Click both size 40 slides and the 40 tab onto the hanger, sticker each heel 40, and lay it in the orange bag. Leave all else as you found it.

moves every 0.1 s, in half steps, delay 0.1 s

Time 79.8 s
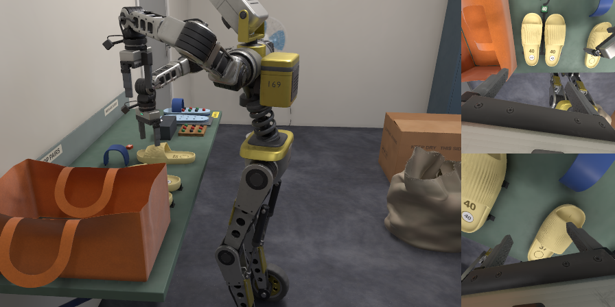C523 R422644627502600497436503577104e461576688 L431578560500600500530500595104e480534508

L497580490500492500500
L498600486500490500500
L498608486500490500500
L498610486500490500500e499542489
L498612486500488500500
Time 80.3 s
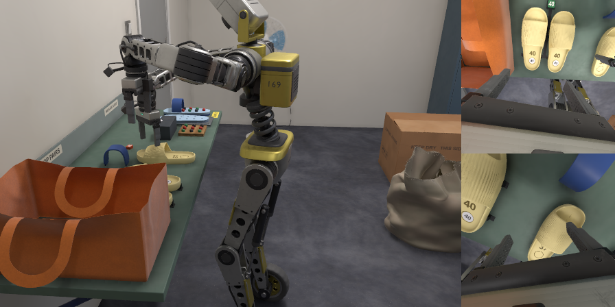C523 R422644627502600497436503577104e461576688 L431603557500600500522500598104e478549503

L498612483500488500500
L499612485500490500500
L498612486498490501500
L498608486499490503500
L498602486501490502500
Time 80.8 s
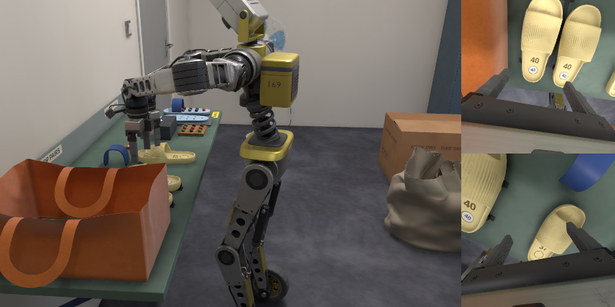C523 R422644627502600497436503577104e461576688 L430633553500600500512500599104e475557503

L499580489500494500500
L500556496500496500500
L499528498
hold
L500500500
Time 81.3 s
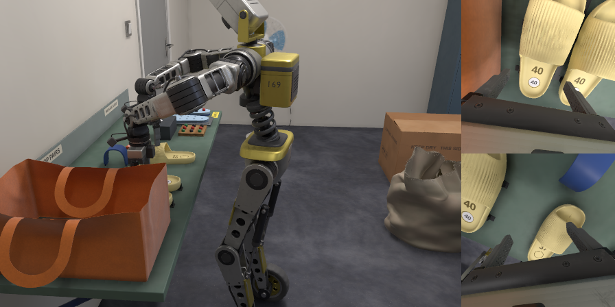C523 R422644627502600497436503577104e461576688 L430650551500600500507500600104e474565503

hold
L500504500
L498526501
L498552501
L500562500
L500560500
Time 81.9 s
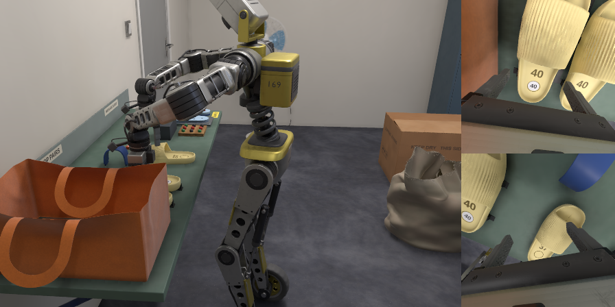C523 R422644627502600497436503577104e461576688 L430657551500600500507500600104e473573503

L500554500
L500546500498500501460
L500528500498500501460
L502512499500498500460
L502512499499498498490
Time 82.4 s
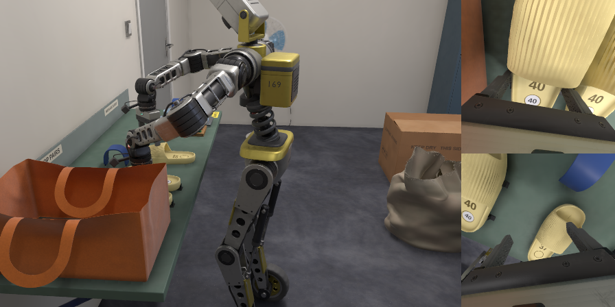C523 R423644627502600497436503577104e461576688 L429667552499600500508500600093e473580504

L502508499499500498490
L502488499499500498490
L502458499
L498418501
L496390502
